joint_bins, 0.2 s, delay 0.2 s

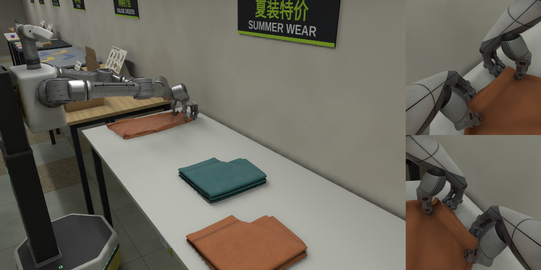R joints 81 23 -95 51 79 -37 43, 858 -63 818, -7 6 -100, 97 24 -5, 35, tips 14 24 134, 24 75 135, 6 76 135, -11 71 132. L joints 75 21 -78 49 66 -45 39, 858 52 818, -7 -6 -100, -97 24 5, 31, tips 15 -26 134, 25 -72 136, 7 -74 135, -11 -73 132. Torso joints 682. Base. Camera -231 -1785 1587, 52 75 -40, 81 -58 -4

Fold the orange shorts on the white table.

128 132 126 136 120 130 137 62 127 129 128 128 126 128 128 126 128 128 125 128 127 130 128 133 124 128 132 44 128 126 128 128 131 127 128 130 128 128 131 128 128 128 128 128
